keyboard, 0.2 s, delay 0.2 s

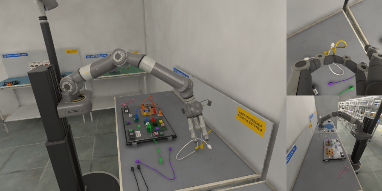R 299 560 858, 36 91 -20, -38 -5 -92, 0, tips 0 -13 158, 30 95 176, 0 6 161, -30 94 176. Base. Camera 739, -2 36 93, 100 6 0

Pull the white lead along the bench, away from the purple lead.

> r19 s10 k1 q2
